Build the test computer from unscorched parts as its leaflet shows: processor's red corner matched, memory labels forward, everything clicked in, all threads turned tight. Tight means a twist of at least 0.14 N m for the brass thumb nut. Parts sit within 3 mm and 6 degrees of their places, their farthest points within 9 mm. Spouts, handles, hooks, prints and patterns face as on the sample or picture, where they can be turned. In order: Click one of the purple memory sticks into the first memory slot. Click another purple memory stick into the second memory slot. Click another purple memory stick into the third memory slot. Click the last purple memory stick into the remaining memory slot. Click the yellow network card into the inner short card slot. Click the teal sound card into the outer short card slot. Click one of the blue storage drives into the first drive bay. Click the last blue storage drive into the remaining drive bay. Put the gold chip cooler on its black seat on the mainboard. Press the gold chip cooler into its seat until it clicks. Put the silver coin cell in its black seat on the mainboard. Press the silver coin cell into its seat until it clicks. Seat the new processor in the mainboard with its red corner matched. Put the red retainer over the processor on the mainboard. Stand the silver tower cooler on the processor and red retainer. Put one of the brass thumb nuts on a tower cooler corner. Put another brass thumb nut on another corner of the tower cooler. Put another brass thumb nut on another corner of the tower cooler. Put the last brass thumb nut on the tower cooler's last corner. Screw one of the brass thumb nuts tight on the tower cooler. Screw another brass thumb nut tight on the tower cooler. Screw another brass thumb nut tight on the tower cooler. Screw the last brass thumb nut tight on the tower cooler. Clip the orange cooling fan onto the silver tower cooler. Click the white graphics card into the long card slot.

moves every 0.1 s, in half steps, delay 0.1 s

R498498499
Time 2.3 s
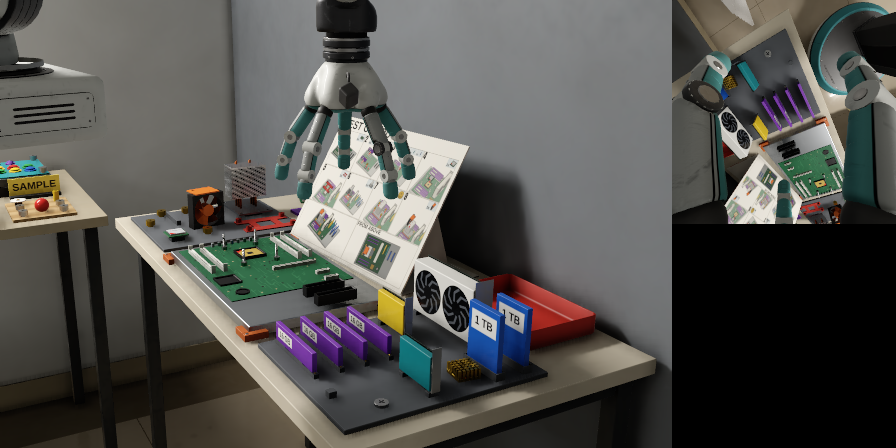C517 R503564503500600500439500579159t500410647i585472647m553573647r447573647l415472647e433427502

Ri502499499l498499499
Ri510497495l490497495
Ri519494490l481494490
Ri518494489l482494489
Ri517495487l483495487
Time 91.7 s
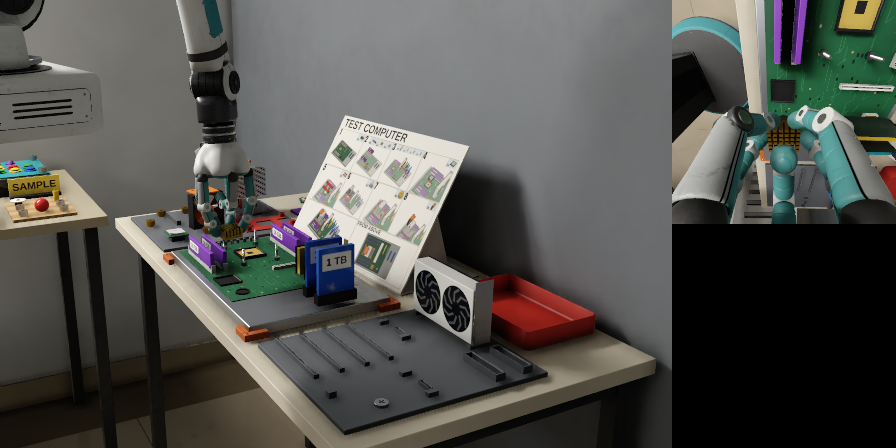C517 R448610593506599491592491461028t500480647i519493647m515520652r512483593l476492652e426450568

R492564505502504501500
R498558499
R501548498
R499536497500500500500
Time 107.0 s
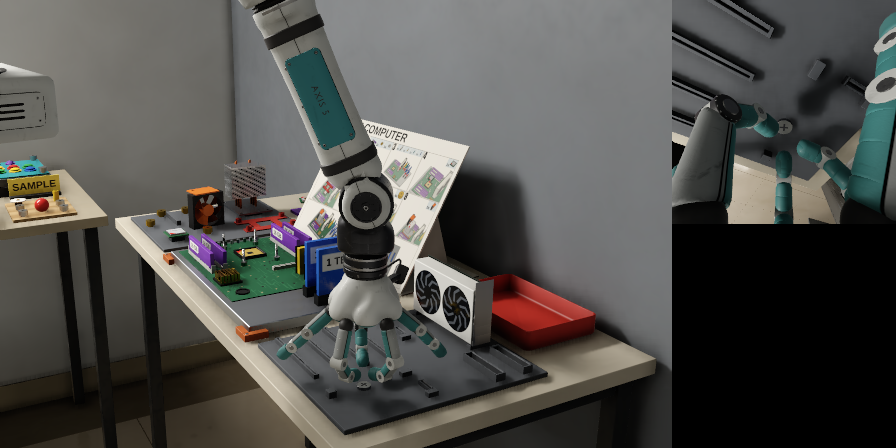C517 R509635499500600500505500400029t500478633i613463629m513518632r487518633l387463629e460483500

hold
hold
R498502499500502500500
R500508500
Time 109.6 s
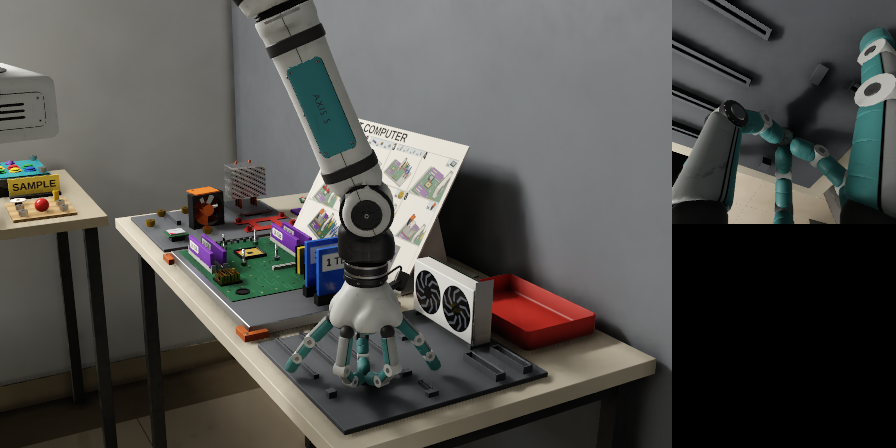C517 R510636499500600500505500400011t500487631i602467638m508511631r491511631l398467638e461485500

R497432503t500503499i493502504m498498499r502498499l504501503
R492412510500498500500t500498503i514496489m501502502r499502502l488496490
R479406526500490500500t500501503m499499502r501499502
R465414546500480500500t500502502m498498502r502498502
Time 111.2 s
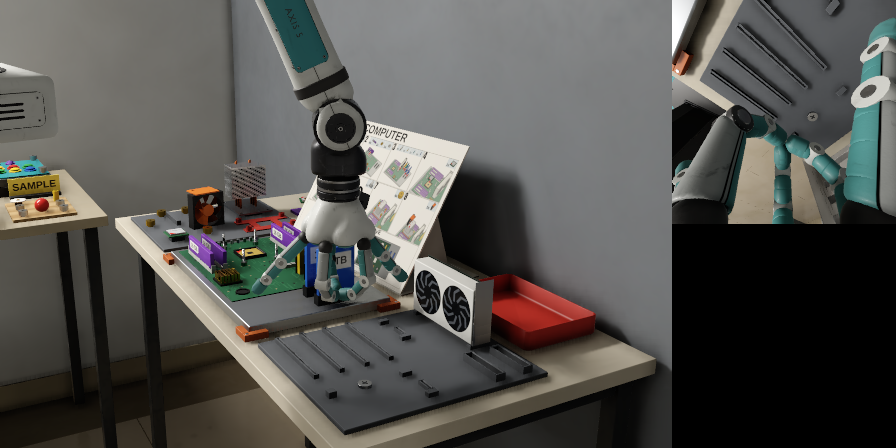C517 R502614511499600500525500403013t500485633i609465633m509511633r491511632l389464631e452462508

R534556451499508497500i502499498
R531560454498508499500i503499498m502503500
R522568466500506500500i504499496
R514570475501504498500
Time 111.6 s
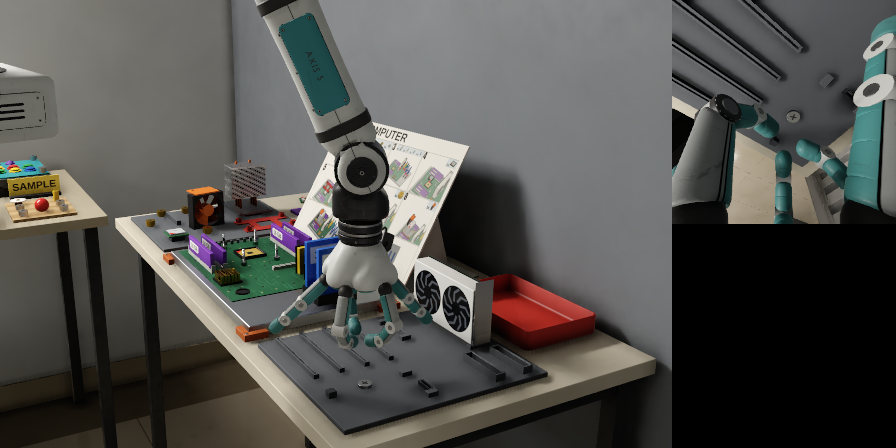C517 R509628501499600500519500402028t500478632i610464631m513517632r487517632l387463629e459477502

R507556488
R501538496
R498518499
hold
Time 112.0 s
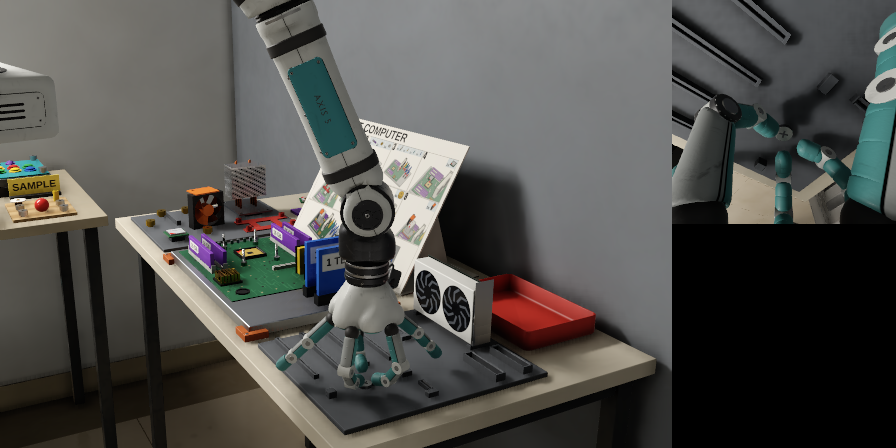C517 R510638500500600500519500402028t500478632i613463629m513518632r487517632l387463629e461485501

hold
hold
R497504501
R497510501
R498510499
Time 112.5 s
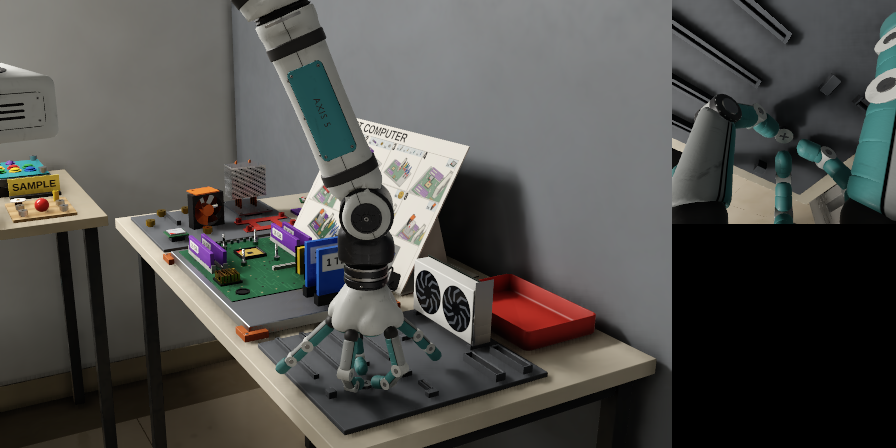C517 R510639500500600500519500402028t500478632i613463629m513518632r487517632l387463629e461486501

R500508500
hold
R497502501
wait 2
R496500499t500503501m498498501r502498501
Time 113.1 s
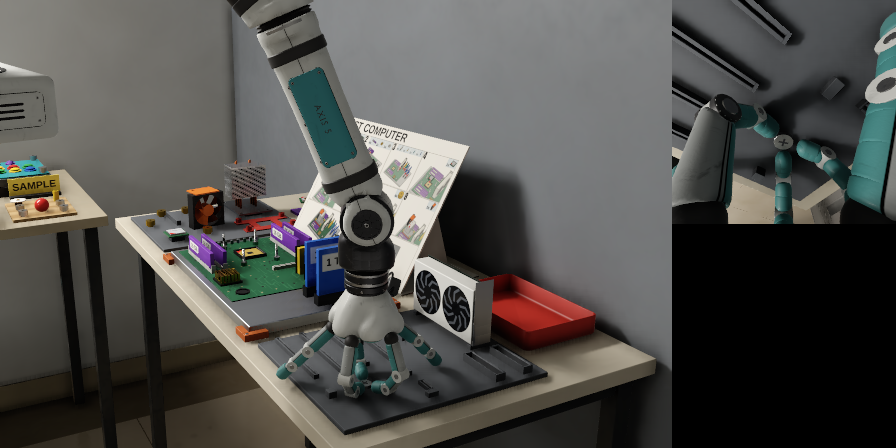C517 R510640500500600500519500402028t500478632i613463629m513518632r487517632l387463629e461488501

Rt500504501m497497501r503497501
Rt500505500m497496500
Rt500505500m497496500r503496500
Rt500505500m497496500r503496500
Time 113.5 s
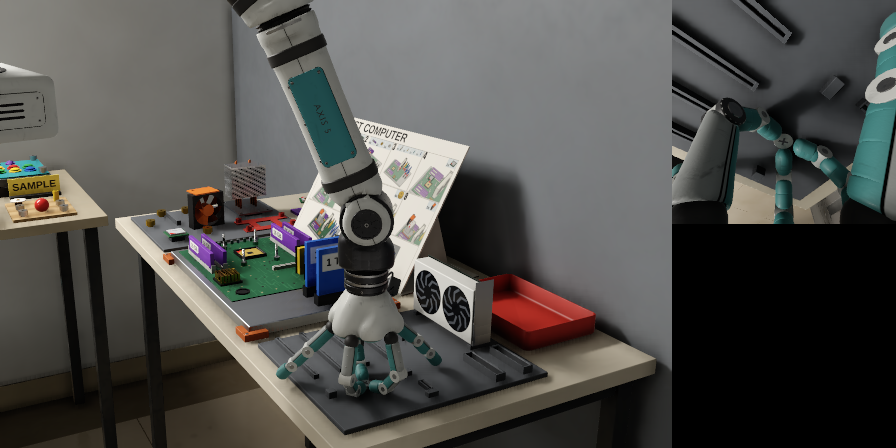C517 R510640500500600500519500402018t500484632i613463629m510514632r490514632l387463629e461488501

Rt500502500m497496500r503496500
Rt500501499i499500501m500499499r501499499
R496502500t500503497i496501504m499498497r501498497l502501502
Ri495502505l504501504
Ri494502505l505502504
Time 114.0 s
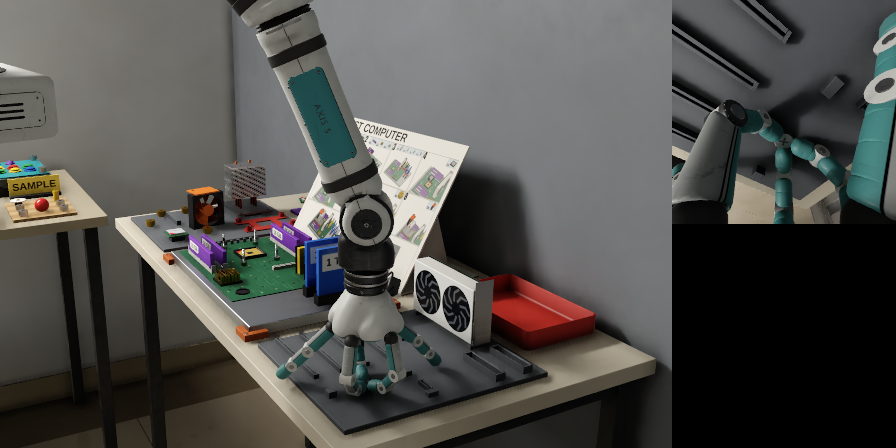C517 R510640500500600500519500402015t500485632i611464631m509513632r491513632l388464630e461488501

R496496499r501498499l504501504
R496490499t500502499i496501503
R498484499i494502504m498498499
R500480500i494502504r502498499l501500500
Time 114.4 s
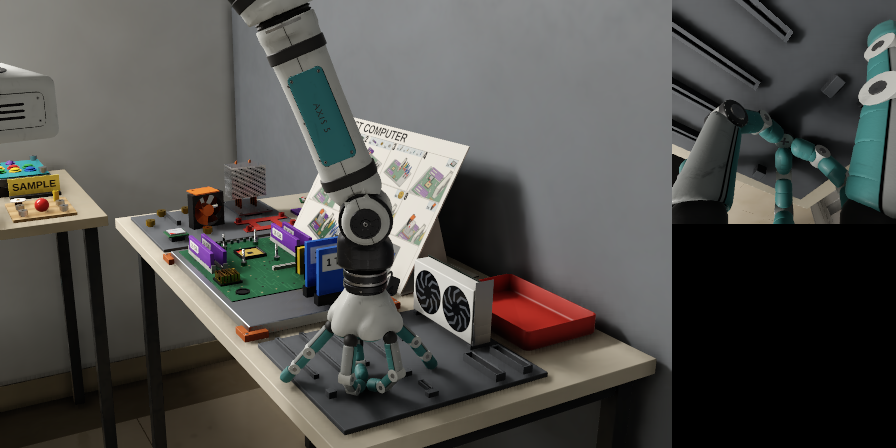C517 R509639500500600500519500402015t500485632i606466635m509512632r490513632l394465635e461486501

R499474502t500503498i494502504m498498499r502498498l502501502
R497466501t500504497i495501503m498497498r503497498l505502504
R497446501t500505497i495502503l506502504
R494422504i495502503m497496497r503496497l504501503
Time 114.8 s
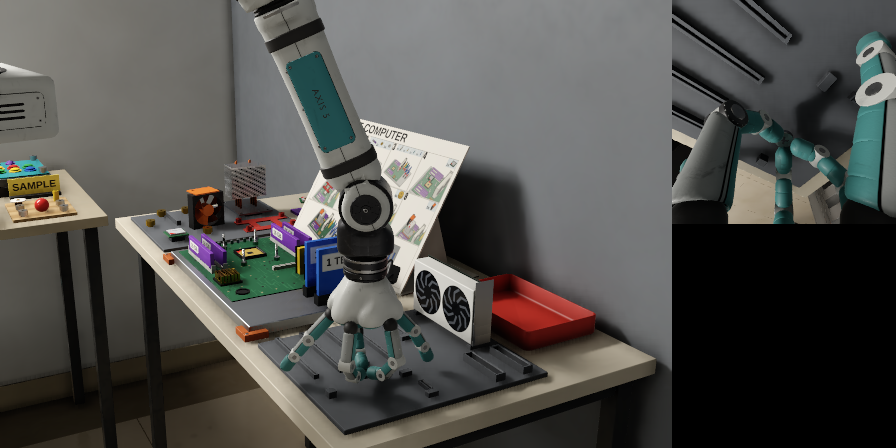C517 R510633500500600500519500402015t500485632i599468640m509512632r491513632l397466638e459479501

R485408518499494502500t500505496i495502503l504501503
R473408537499484502500i495501503r504495496l504502503
R460426559500474500500i495501503l501501501
R444452583500464500500
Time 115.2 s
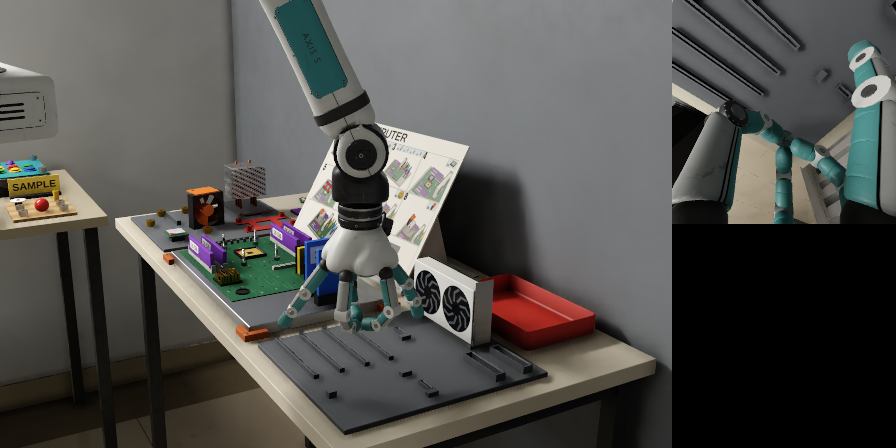C517 R506614506500600500527500404014t500486632i593470643m509512632r491513632l402468641e452462506

R434474599499458502500
R430490604500456500500
R427498605500454500500i498501501
R426498607502454501500
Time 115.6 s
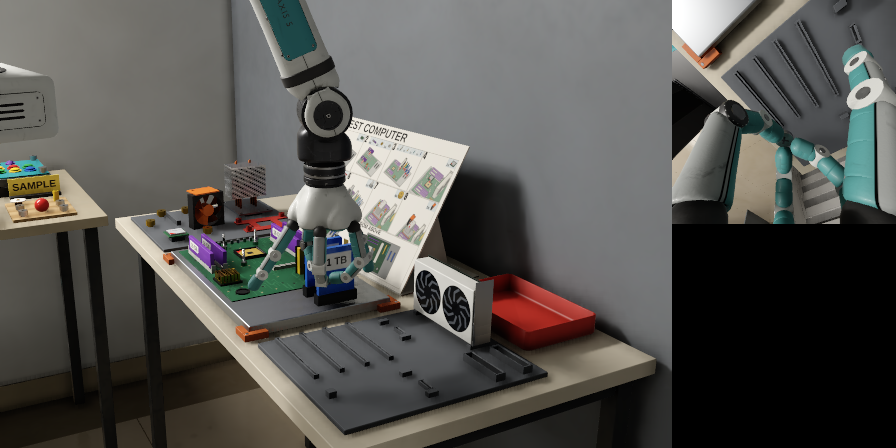C517 R491609528501600499556499417014t500486632i590470645m509512632r491513632l400468640e445455520

R426498607501454503500
R427498605501454503500
R429498605502454501500
R427500605502454501500
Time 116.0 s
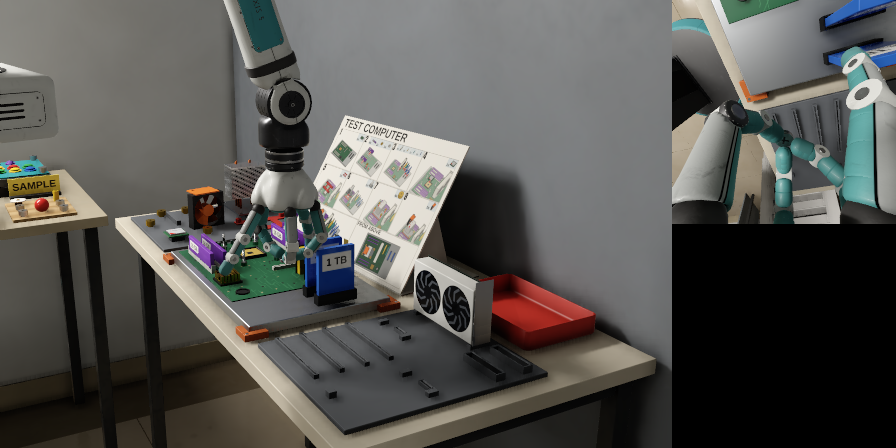C517 R475609552500600499582500443014t500486632i589471645m509512632r491513632l400468640e438452536

R432508598502456501500
R438524587502462501500
R451544571502470501500
R467560552502478501500
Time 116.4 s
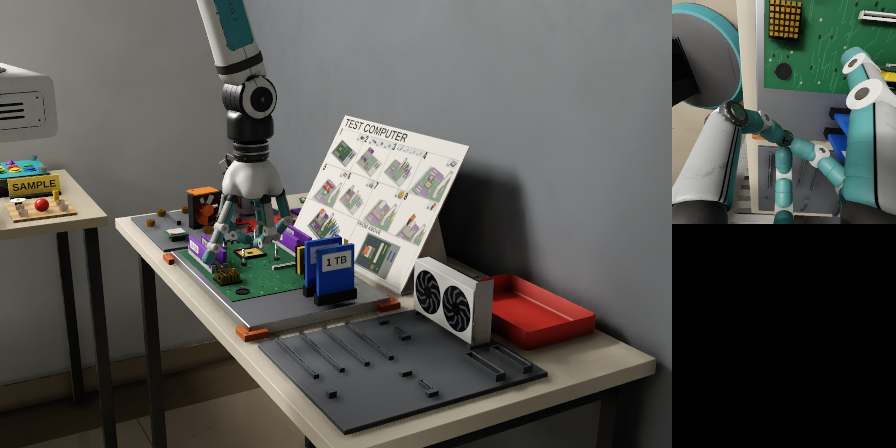C517 R461613573500600499596500471014t500486632i589471645m509512632r491513632l400468640e431457551

R480568529502486501500
R489568511
R495558502500498500500
R498544499
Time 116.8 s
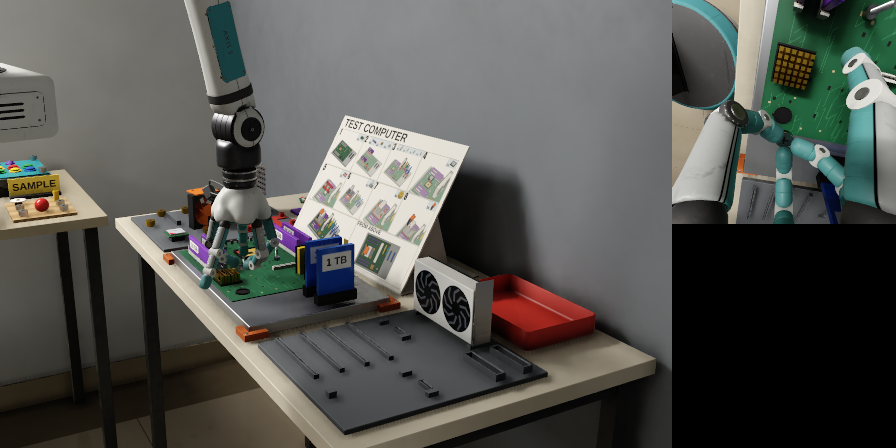C517 R457626579500600499598500480014t500486632i589471645m509512632r491513632l400468640e433467557

R501528498
R501512496
hold
hold
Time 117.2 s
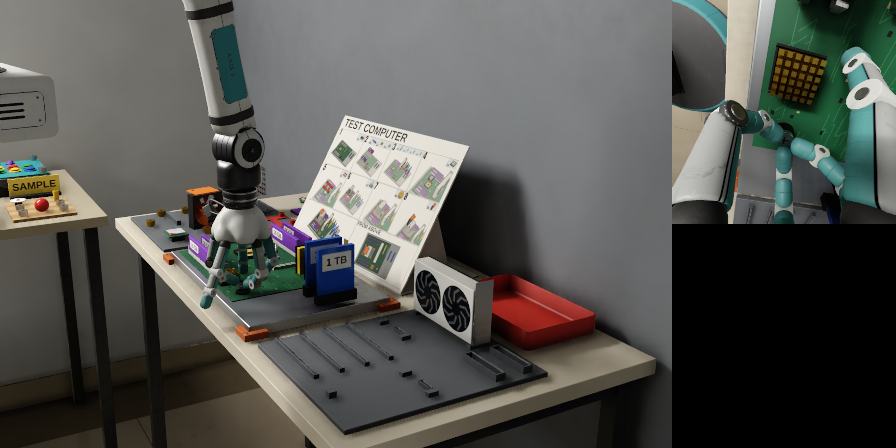C517 R457633579500600499598500480014t500486632i589471645m509512632r491513632l400468640e435473559

hold
hold
hold
R501498496
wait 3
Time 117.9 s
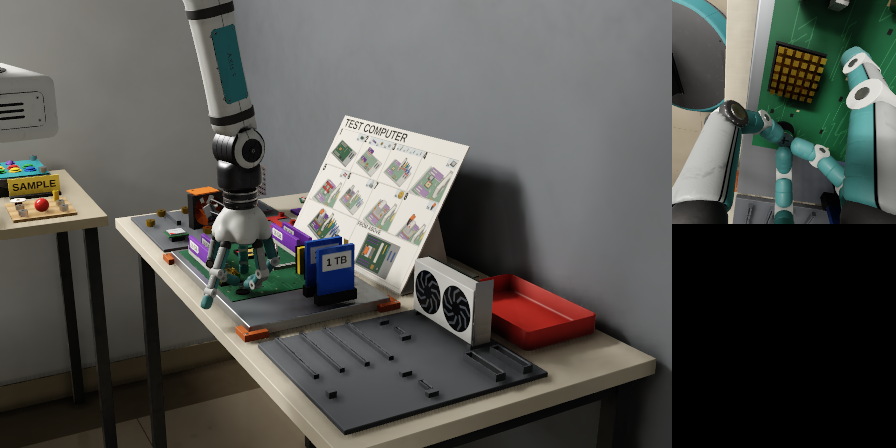C517 R457633579500600499598500480014t500486632i589471645m509512632r491513632l400468640e435473559

R499502497
R497508497502498501500
R497510497
R498512495
hold
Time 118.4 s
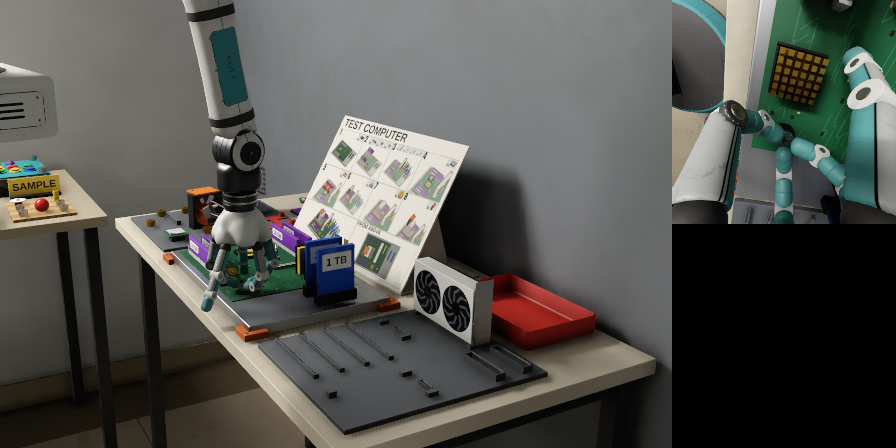C517 R457634579500600501598500481014t500486632i590471645m509512632r491513632l400468640e436474559

hold
hold
hold
hold
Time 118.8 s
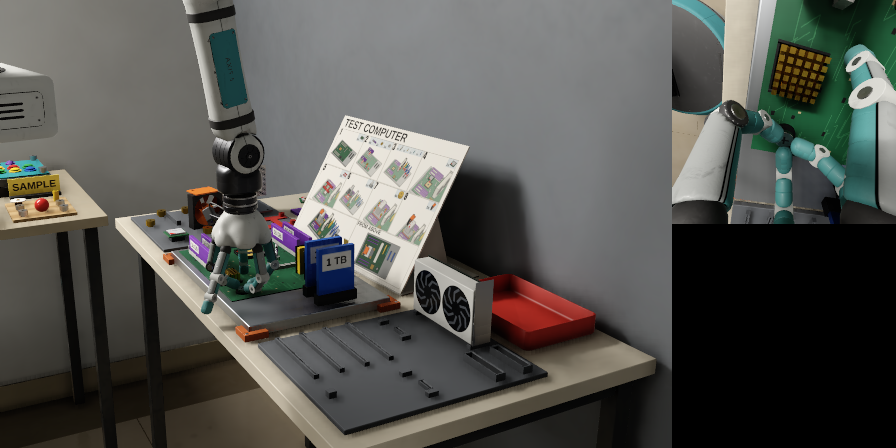C517 R457635579500600502598501481014t500486632i591471644m509512632r491513632l400468640e436474559

R497496497t500503498i499500501m498498498r502497498
R497484497t500501500i500500501m500499500r500499500
R499474497t500499500i500500499m500501500r500501500
R499470497i500500499m501501500r499501500
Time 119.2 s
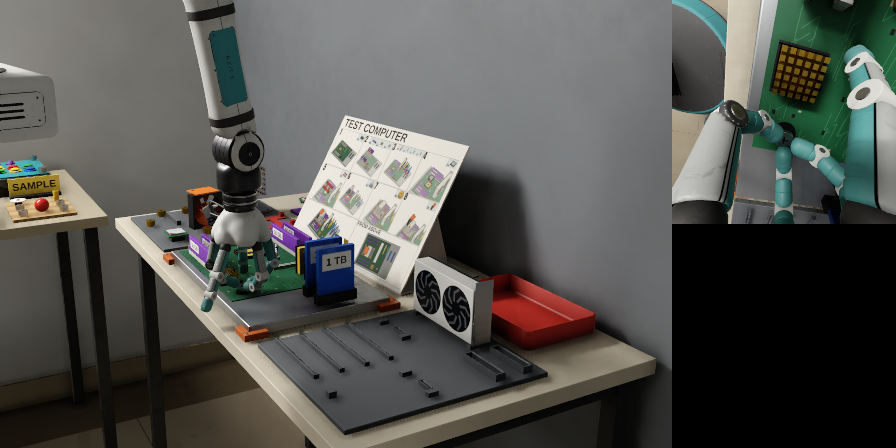C517 R457633579500600501598501481015t500486632i592471645m509512632r491513633l400468640e435472558

R500480496t500498500m501502500r499502500
Rt500496500i510497495m502503500r498503500l494498495
Ri515495491l491497493
Ri513495492l493498495
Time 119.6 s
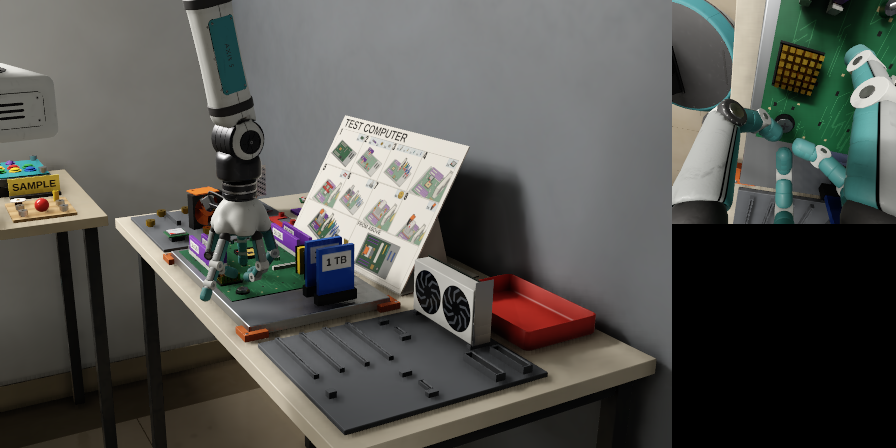C517 R457630579500600500598500481020t500482632i596469641m510515632r489515632l399468639e434470558

Rt500502506i505498495m494492501r506492501l492497493
Rt500512509i508497493l493497493
Rt500511508m494492500r506492500l494498493
Rt500512504i506498495m494492500r506492500l497499497
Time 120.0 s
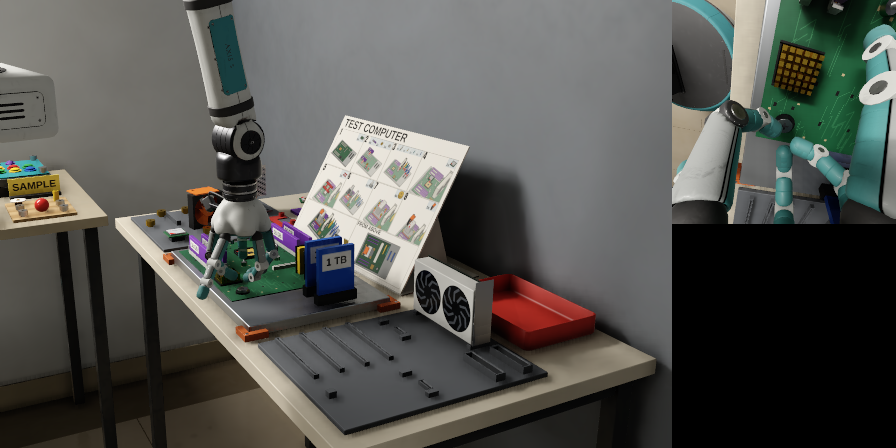C517 R457630579500600500598500481008t500488640i608465633m507509634r493509634l390464632e434470558

Rt500506502m493492499r507492499
Rt500502502m493492499r507492499
Rm492493499r508493499
Rm494496500r507495500
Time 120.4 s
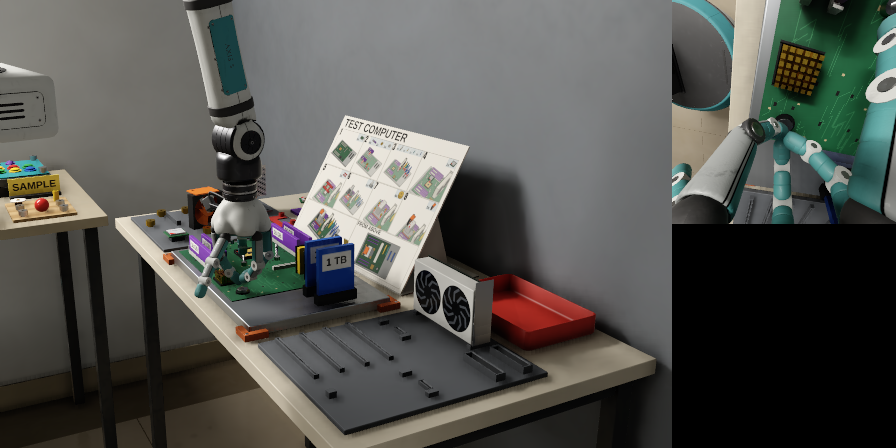C517 R457630579500600500598500481000t500493645i612464630m506503637r494503638l388464629e434470558

Rm495499502r505498502
Rt500502500m496501503r504501503
Rt500501500m497502503r503503503
Rm498504504r501504504
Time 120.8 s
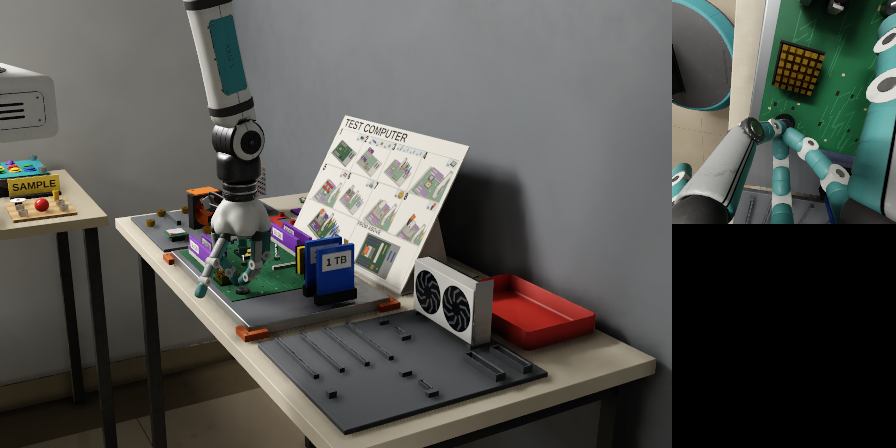C517 R457630579500600500598500481000t500491647i612464630m506503643r494503643l388464630e434470558

Rm498503503
R499500497r502501501
R499506497
R501512498
R501516498
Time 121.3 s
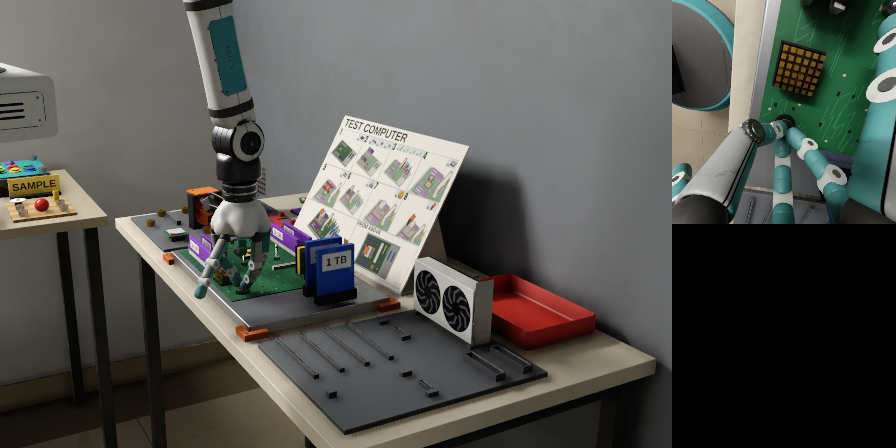C517 R457631579500600500598500481002t500492647i612464630m506506647r493507647l388464630e435471558

R499520497
R499526497m498502500
R499532497m497503500
Rt500499501m496504501
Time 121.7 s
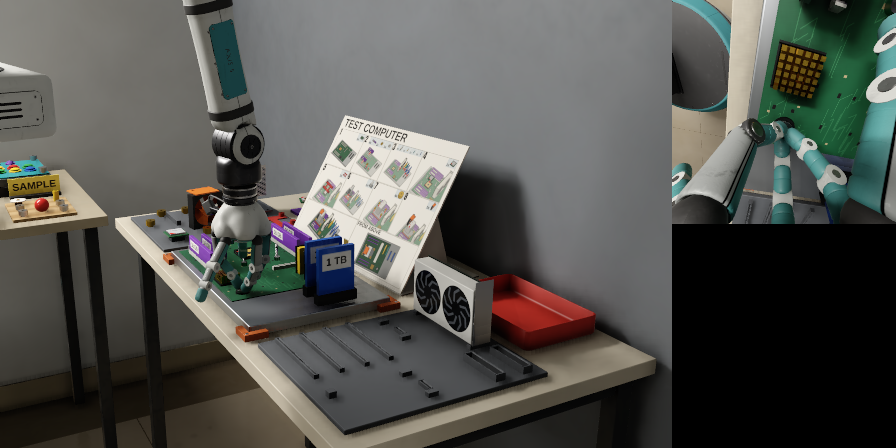C517 R457631579500600500598500481001t500492646i612464630m505506646r493507647l388464630e435472558

Rt500498502r504500499
Rm495504502r506499498
hold
R500528496
R500508496t500499501m499501501r502500499
R500486496t500498501m499502501
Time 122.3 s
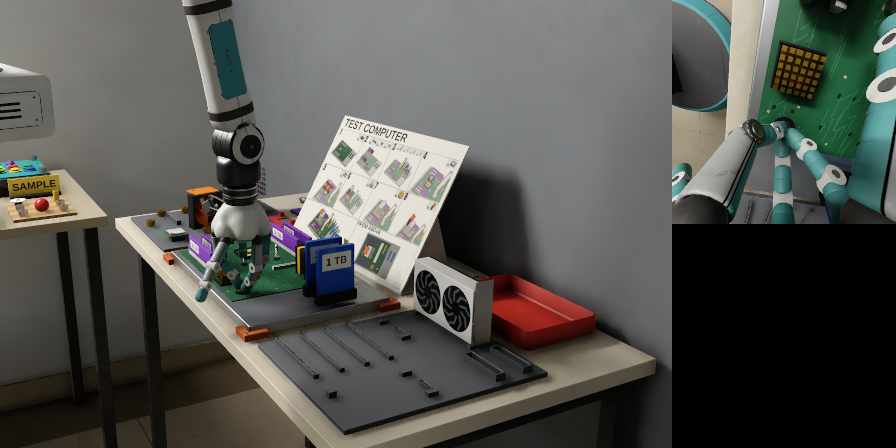C517 R457631579500600500598500482000t500493647i612464630m505506647r493507647l388464630e435471558

R497482497m499503500
R497488497m499501499
Rt500501499m499500499r503499499
hold
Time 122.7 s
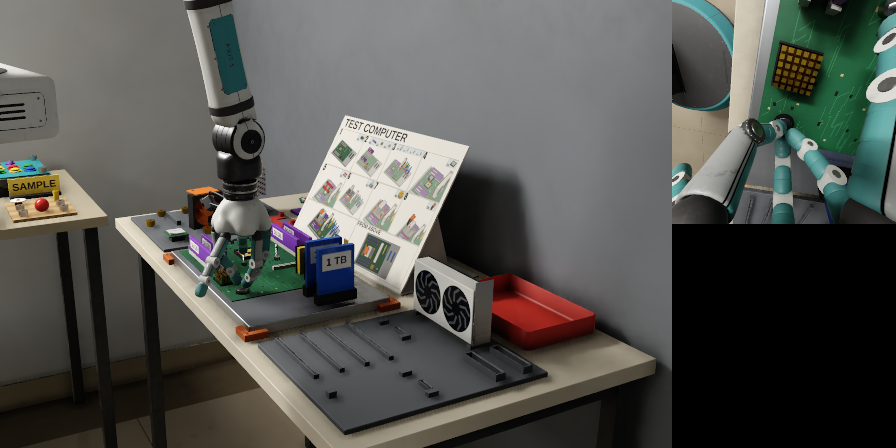C517 R457629579500600500598500481004t500491647i612464630m506507647r493507647l388464630e434469558

R501496498t500504495i501499499m495495490r506494490l499500500
R499484502500498500500t500502486m497498486r504497485
R495470509501492498500t500498488m500504492r500503491
R479460531501474498500t500494492m502507495r498507494
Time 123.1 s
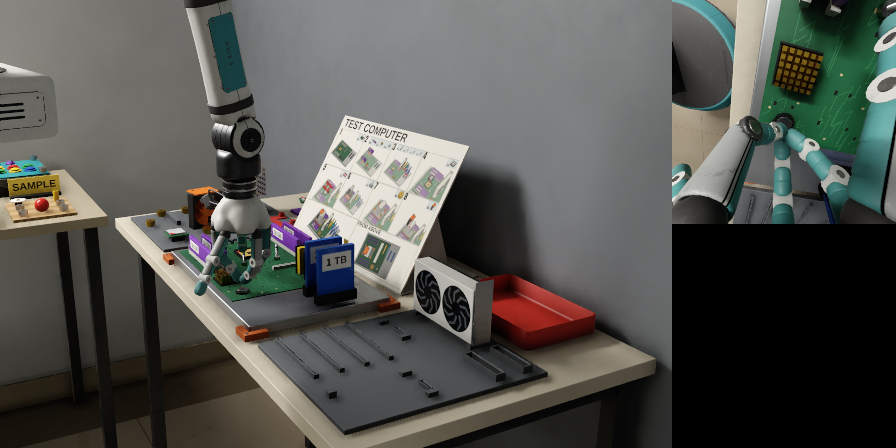C517 R457627580500600500598500483000t500493638i612463629m506505638r494505639l387464629e433466557

R465460557500456500500t500491496m503508496r497508496
R453468583500438500500t500490500m505508496r496508496
R443478598500426500500t500489500m506509498r494508498
R440482605499420502500t500489500m507509500r493509500
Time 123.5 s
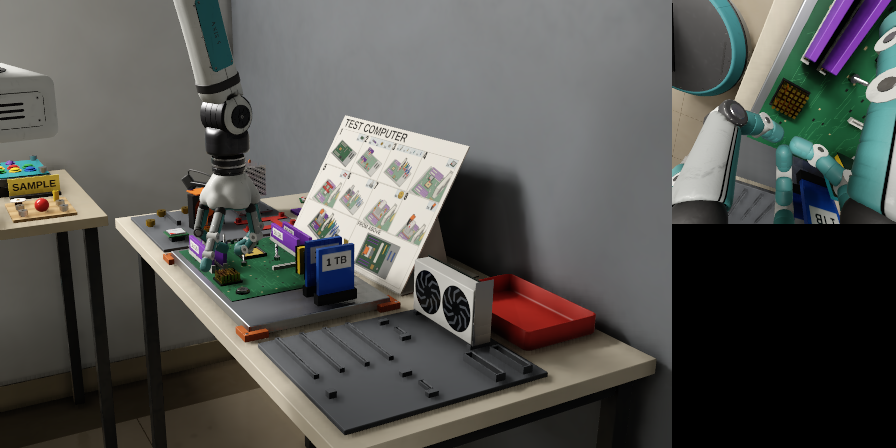C517 R450620591501600500599499514016t500484633i613463629m509512633r491513633l387464629e425463562

R440482605499420502500t500489499m507509500r493509500
R440480605500420500500m505507500
R439480603502420501500r497504500
R439482603502420501500
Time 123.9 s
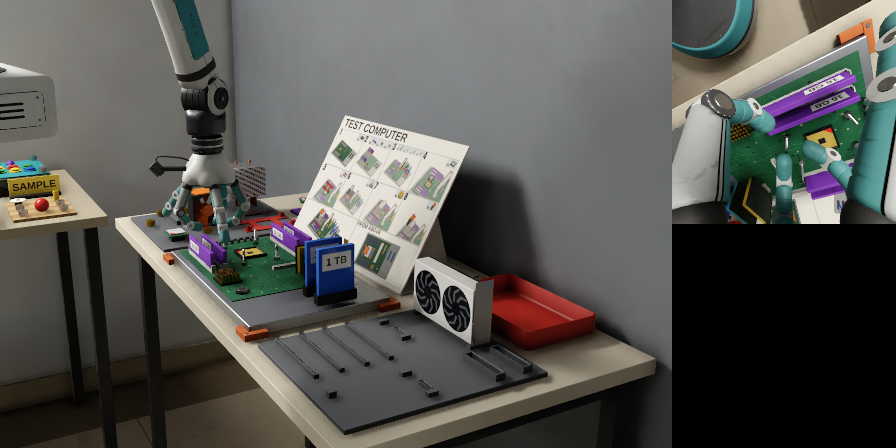C517 R436616616501600499572500569041t500471632i613463629m517523632r483523633l387464629e412464572

R440482605500420500500
R440480605500420500500
R440482603501422503500
R441490602501422503500
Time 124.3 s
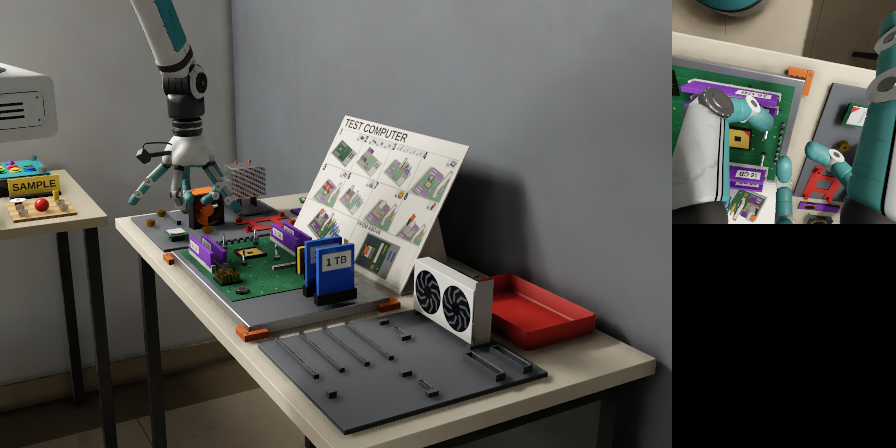C517 R421612643501600499511501599045t500470632i613463629m518525633r482525633l387464629e399472581

R443502598502424501500
R452532580502438501500
R464560559502454501500
R480576535502472501500
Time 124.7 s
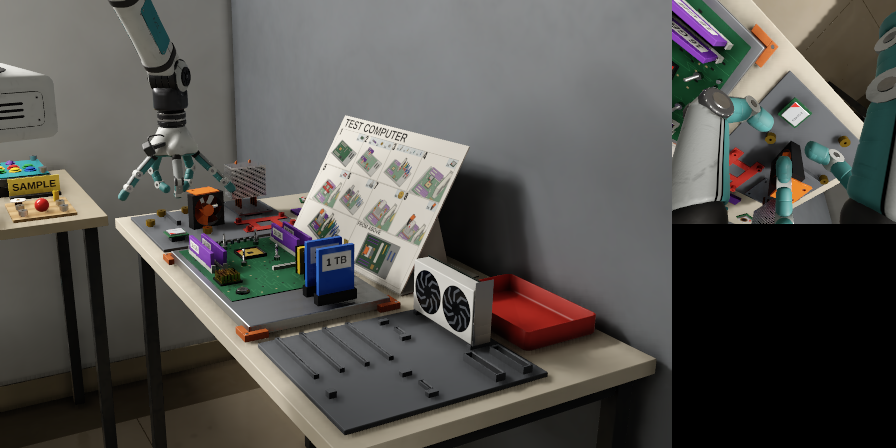C517 R410616663500600499460501592045t500470632i613463629m518525633r482525633l387464629e393489588

R492580514503488499500
R499564502503496499500
R501542498
R501518496
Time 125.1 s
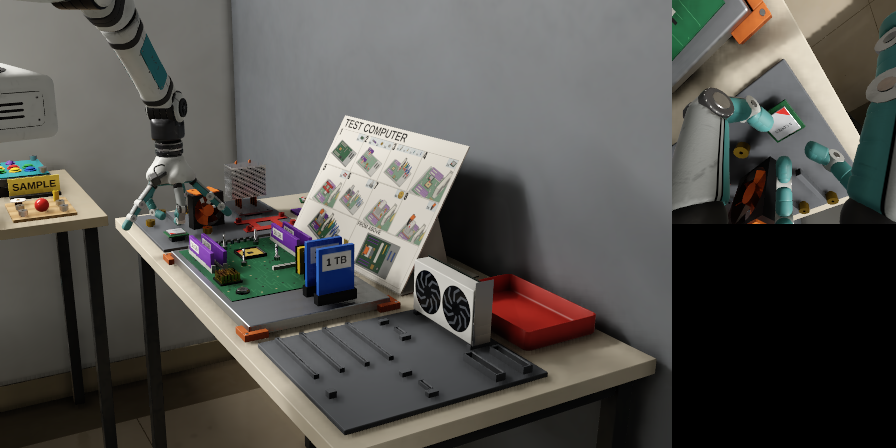C517 R408632667501600500451501587045t500470632i613463629m518525633r482525633l387464629e392504590

R500504496
hold
hold
R501502498
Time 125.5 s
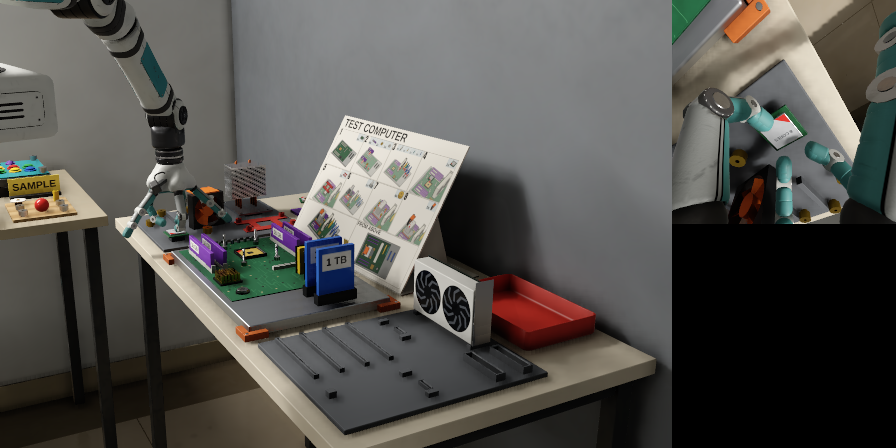C517 R408633667501600500451500587045t500470632i613463629m518525633r482525633l387464629e392505590

R503506499499502502500
R503510497
R501508496
R499504497
